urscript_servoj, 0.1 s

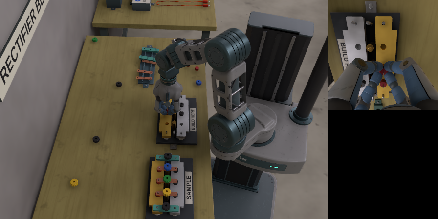R joints 31 91 6 128 0 46 -1, 51 -338 67, 0 0 -100, -50 -87 0, 12, tips 0 -14 157, 15 0 157, 0 17 157, -16 0 157. Torso joints 585. Base. Camera 960 -83 1122, -64 -19 -75, -30 96 1
servoj([0.5344, 1.5797, 0.1130, 2.2316, -0.0022, 0.7975, -0.0229])
rq_move(236)
set_thumb([0.000, -0.014, 0.157])
set_index([0.015, 0.000, 0.157])
set_middle([0.000, 0.017, 0.157])
set_ring([-0.016, 0.000, 0.157])
set_torso([0.585])
set_base([0.000, 0.000, 0.0000])

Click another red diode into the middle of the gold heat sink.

servoj([0.5355, 1.5796, 0.1243, 2.2351, -0.0022, 0.7824, -0.0243])
rq_move(255)
set_thumb([0.000, -0.001, 0.149])
set_index([-0.005, 0.000, 0.145])
set_middle([0.000, -0.006, 0.144])
set_ring([0.005, 0.000, 0.144])
set_base([0.000, 0.000, -0.0001])
